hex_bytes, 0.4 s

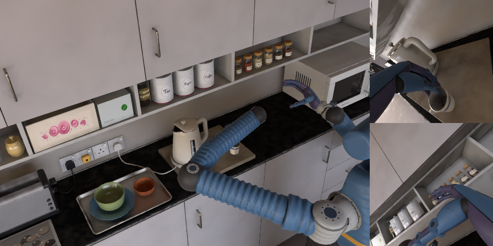R 427 979 1560, -98 -17 -9, -2 -41 91, 116, tips 15 -27 139, 23 111 142, 6 111 142, -11 111 137. L 155 1247 1548, -11 99 7, 97 12 -20, 0, tips 16 -38 144, 25 -49 142, 7 -52 142, -10 -44 137. Camera 2210, -4 58 81, 100 6 0

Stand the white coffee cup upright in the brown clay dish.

8097FA7FE80080080000080080080080080080080080080080080080075C75C66A7F67F780EFFF800800800800800800800800800800800800
